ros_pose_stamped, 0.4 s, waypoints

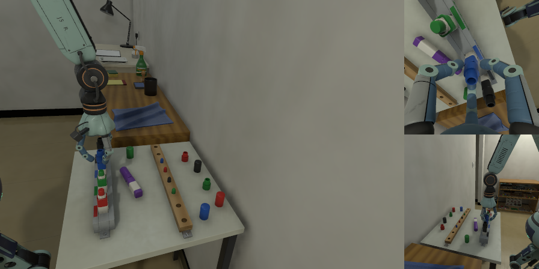R 338 43 100, 1 0 -100, -50 87 -1, 34, tips 0 -24 147, 22 13 147, -21 13 147. Base. Camera 375 -611 519, 36 81 -46, 93 -35 11
pose: {position: {x: 0.3377, y: 0.0428, z: 0.1003}, orientation: {x: -0.258, y: 0.966, z: -0.002, w: 0.003}}
gripper: {position: 0.0335}
thumb: {thumb_x: 0.0000, thumb_y: -0.0244, thumb_z: 0.1465}
index: {index_x: 0.0217, index_y: 0.0128, index_z: 0.1468}
middle: {middle_x: -0.0213, middle_y: 0.0125, middle_z: 0.1465}
base: {forward: 0.0000, left: 0.0000, turn_left: 0.000}

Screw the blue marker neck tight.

pose: {position: {x: 0.3383, y: 0.0426, z: 0.1009}, orientation: {x: -0.472, y: 0.881, z: -0.004, w: 0.004}}
gripper: {position: 0.0336}
thumb: {thumb_x: 0.0000, thumb_y: -0.0245, thumb_z: 0.1466}
index: {index_x: 0.0214, index_y: 0.0125, index_z: 0.1468}
middle: {middle_x: -0.0212, middle_y: 0.0113, middle_z: 0.1462}
base: {forward: -0.0002, left: 0.0000, turn_left: 0.000}
